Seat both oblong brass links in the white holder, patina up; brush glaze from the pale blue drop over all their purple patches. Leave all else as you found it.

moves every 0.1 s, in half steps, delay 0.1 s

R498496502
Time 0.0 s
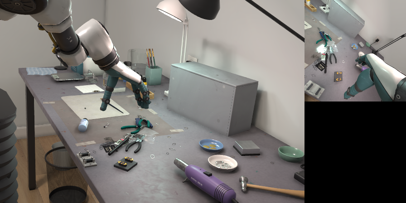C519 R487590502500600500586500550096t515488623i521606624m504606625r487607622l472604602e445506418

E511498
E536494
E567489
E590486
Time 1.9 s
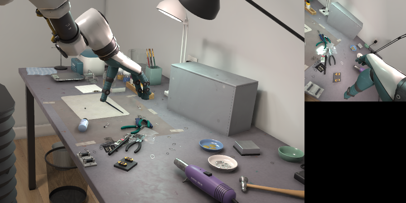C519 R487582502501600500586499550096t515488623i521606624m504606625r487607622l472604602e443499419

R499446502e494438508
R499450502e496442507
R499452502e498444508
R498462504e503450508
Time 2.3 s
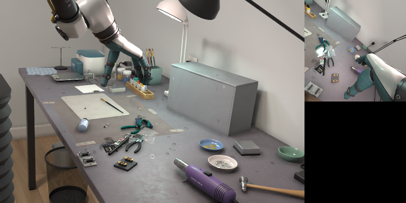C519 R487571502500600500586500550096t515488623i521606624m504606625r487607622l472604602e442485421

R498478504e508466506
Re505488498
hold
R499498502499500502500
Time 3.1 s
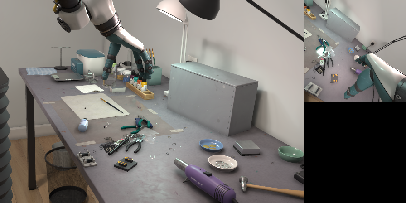C519 R487568502499600500586501550096t515488623i521606624m504606625r487607622l472604602e442477424

Ri497500500m500467494r500480501l501492504
Ri495500500m501445473r501448487l503463506
Rm502451457r502438457l507439486
Ri497500500m502474462r502461448l506448460
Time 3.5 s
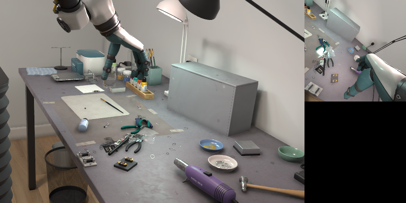C519 R487568502499600500586501550079t515488623i517605624m505558608r488565615l474577609e442477424

Rm501493480r502488463l504476456
Rm500498493r501499488l500497472
Rm500500495r500500498l500500492
R499496502m500500496r500500498l501500498
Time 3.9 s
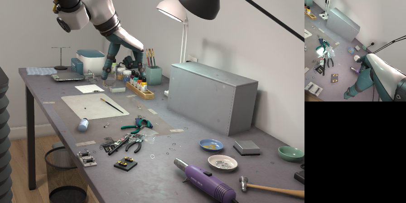C519 R487568502499600500586501550072t515488623i515605624m506543578r490540569l479539562e442477424

R504494502501502498500r500501497l500500498
R514486498504504496500r500500498l500501498
R530474493509508491500r500500498
R549462486512512486500r500500499
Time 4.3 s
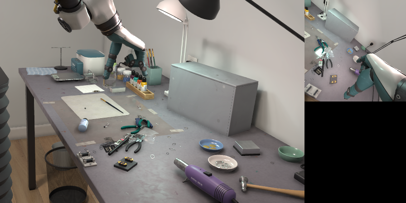C519 R489567502501600502587498549072t515488623i515605624m506544575r490540567l479539560e442477423

R565452476516518481500
R576444468520522478500
R583440459522526478500
R584438448522528478500
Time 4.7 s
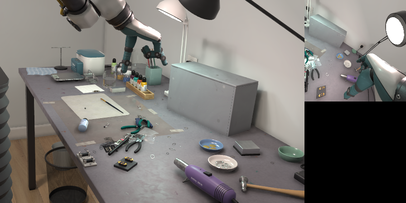C519 R505556496516598513592480535072t515488623i515605624m506544575r490540566l479539560e440489411

R584442439524530478500
R578450434523530480500
R571460433522530482500
R561468436521530486500
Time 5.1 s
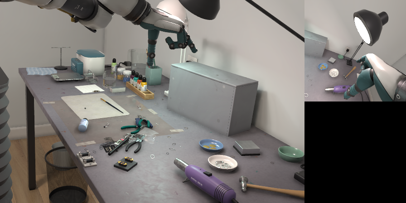C519 R519547485530593522593466515072t515488623i515605624m506544575r490540566l479539560e438501403

R551478443519526489500
R539486452515522492500
R527492464512518495500
R516494477506512496500
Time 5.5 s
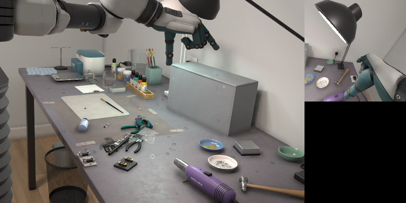C519 R529544474540587528591460495072t515488623i515605624m506544575r490540566l479539560e436517399

R507496490
hold
hold
hold
hold
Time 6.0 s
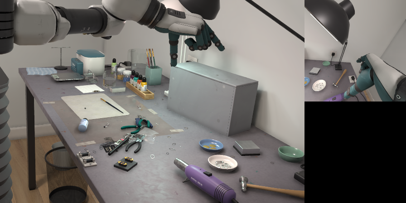C519 R531544472542586528591459491072t515488623i515605624m506544575r490540566l479539560e436522399

hold
R497494505
hold
R497494505
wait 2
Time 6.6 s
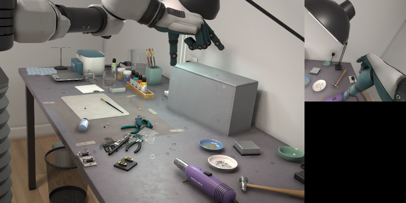C519 R530543472542587528591459491072t515488623i515605624m506544575r490540566l479539560e436521399

hold
R502498501502502501500
R507502495504506502500
R513508487505514503500
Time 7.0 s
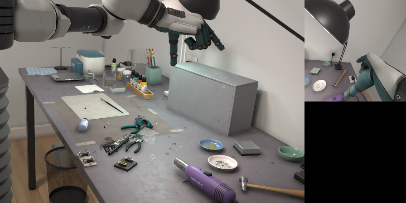C519 R531543472542586528591459490072t515488623i515605624m506544575r490540566l479539560e436520399

R521514475508520502500
R528518467513526502500
R534520459515530501500
R537520456515532501500
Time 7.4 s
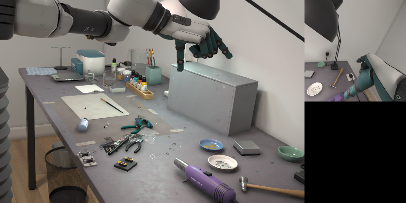C519 R535547467544585528589462475072t515488623i515605624m506544575r490540566l479539560e436516399

R540520455517534497500
R539520457518532495500
R537516462517530493500
R534512468515526492500
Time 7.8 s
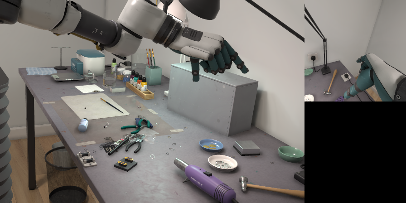C519 R544551458552581527581465452072t515488623i515605624m506544575r490540566l479539560e439509402

R530508475513522491500
R525506481513518491500
R518502487511514492500
R511500492507510495500
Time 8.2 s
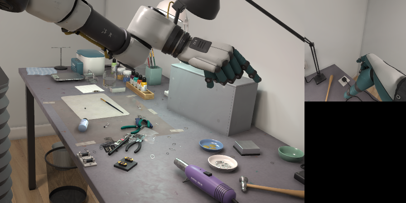C519 R550553453560576527571466438072t515488623i515605624m506544575r490540566l479539560e442504406

R504498496
hold
hold
hold
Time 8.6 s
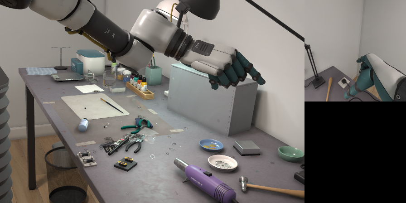C519 R552554452562574526568466435072t515488623i515605624m506544575r490540566l479539560e444503408

hold
hold
hold
R496496500
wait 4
R498494499
R497494492502502496500
R499492484503506495500
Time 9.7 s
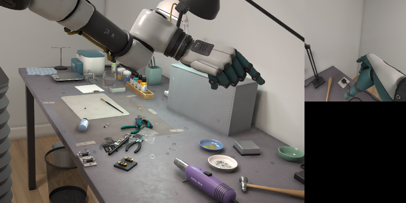C519 R551553451562574526568466436072t515488623i515605624m506544575r490540566l479539560e443504407

R499492475504508493500
R499488466503510490500
R496490458504512488500
R496490454506516487500
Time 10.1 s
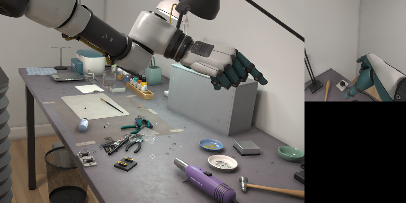C519 R552553447566571525564464432072t515488623i515605624m506544575r490540566l479539560e442507405

R494492448507518486500
R493494443507520486500
R490500439510522485500
R486504437510524485500
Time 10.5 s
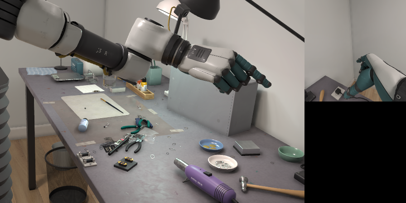C519 R552551437574564520553462424072t515488623i515605624m506544575r490540566l479539560e438517400

R482510437511526483500e476592486
R478516440511528483500e475596492
R476524446512530484500e475598501
R471528450514530485500e480600508
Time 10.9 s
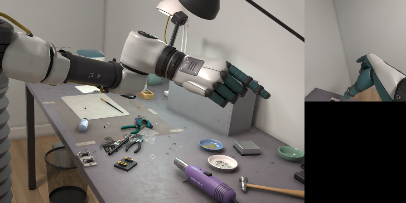C519 R549553424583555510535464414072t515488623i515605624m506544575r490540566l479539560e433533398

R468536457514532485500e478604518
R465540467516532486500e480606530
R462548477515532487500
R461550488516532490500
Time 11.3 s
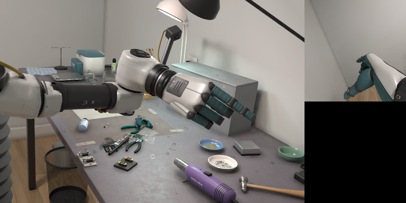C519 R544560415589546497513470405072t515488623i515605624m506544575r490540566l479539560e429552401

R460554500515532492500
R461554512517532493500
R462554523516530495500
R461552534518530495500
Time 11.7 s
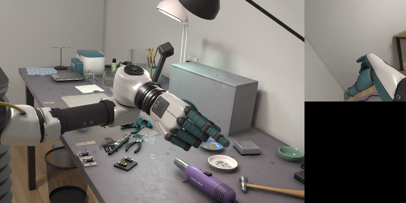C519 R537571413589542483491481402072t515488623i515605624m506544575r490540566l479539560e427571411

R461550543517528497500
R461544552517526497500
R463540557514522498500
R465534561513520500500
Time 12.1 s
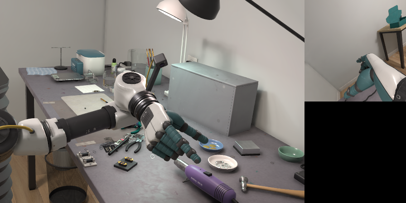C519 R529581421586543472472492404072t515488623i515605624m506544575r490540566l479539560e426586428

R467528562513520502500
R469522563513518502500
R472518562513516502500
R473512558511512501500
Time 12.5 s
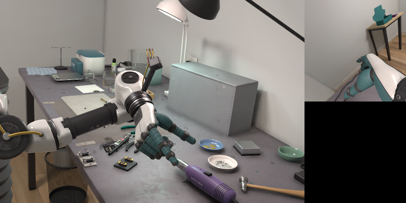C519 R523587432581546464460500408072t515488623i515605624m506544575r490540566l479539560e426593445

R476508553511510501500
R477506547508510502500
R480504539506508501500
R485502530504506500500
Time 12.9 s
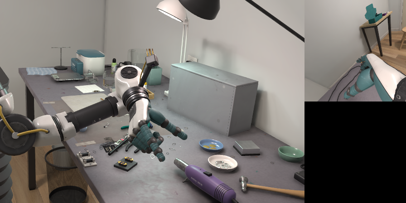C519 R518590442578549461453506412072t515488623i515605624m506544575r490540566l479539560e426596457

R489498522
R494496513502502501500
hold
hold
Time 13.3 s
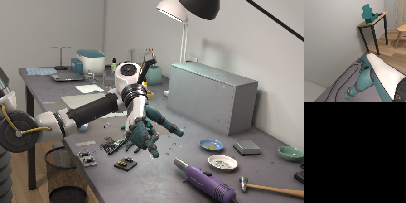C519 R516591447577550460450508414072t515488623i515605624m506544575r490540566l479539560e425597462

hold
hold
B500501500
B500507498
B500518495
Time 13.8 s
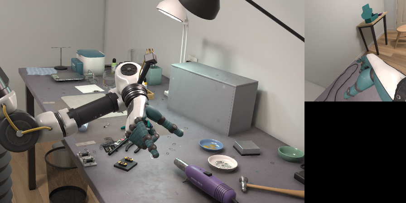C519 R516591447576551460450508414072t515488623i515605624m506544575r490540566l479539560e426596462

B500530492
B501542490
B501552488
B501559486
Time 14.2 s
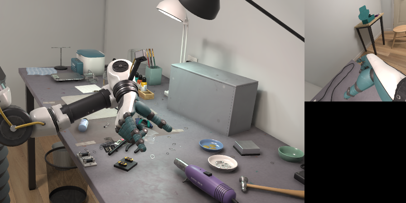C519 R508591455576551458448508415072t515488623i515605624m506544575r490540566l479539560e419597471

R498498499 B502564484
B502566483
B502567483
B501564484
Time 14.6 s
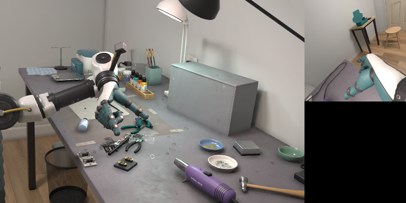C519 R492591473573551455444508417072t515488623i515605624m506544575r490540566l479539560e405597492

B501559486
B501554487
B501545489
B500535491
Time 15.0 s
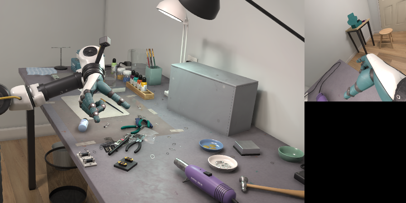C519 R479591489572551452441508420072t515488623i515605624m506544575r490540566l479539560e392597512

B500523494
B500511497
hold
hold
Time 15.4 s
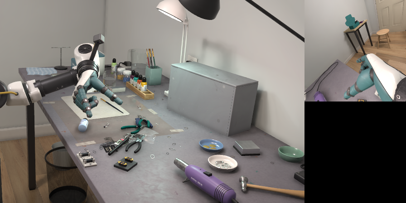C519 R475590495571550451439507421072t515488623i515605624m506544575r490540566l479539560e387597521

hold
hold
hold
hold
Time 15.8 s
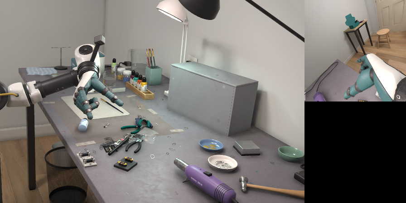C519 R475591494571551451439508421072t515488623i515605624m506544575r490540566l479539560e387597520

hold
hold
R501512504501498504500t500503501i500494501
R502528511503496510500t500512501i500484501
